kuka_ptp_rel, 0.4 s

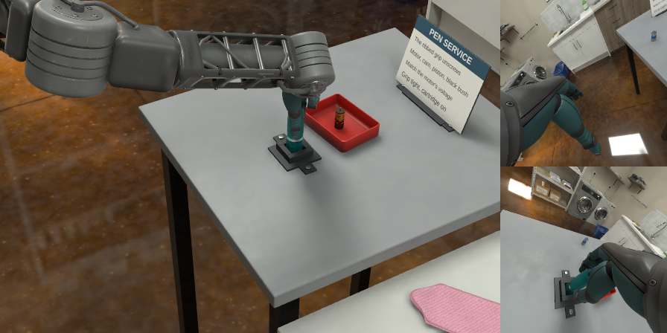R joints 70 94 -91 82 135 -50 -74, 439 -592 79, 3 2 -100, 77 64 4, 38, tips 15 21 125, 24 73 126, 7 73 125, -10 40 66. L joints 18 -8 -55 119 -22 -113 44, 381 -77 137, 0 0 -100, -100 0 0, 96, tips 15 12 123, 21 -106 124, 4 -106 125, -13 -107 122. Torso joints 405. Camera -370 -1308 916, 53 54 -66, 71 -70 -1

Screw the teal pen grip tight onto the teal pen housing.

R: PTP_REL {A1 1.01, A2 -17.89, A3 3.59, A4 -25.94, A5 -3.73, A6 -37.23, A7 -38.95}
R: GRIP(37.7)
L: PTP_REL {A1 -0.04, A2 0.03, A3 -0.03, A4 0.06, A5 -0.01, A6 -0.03, A7 0.01}
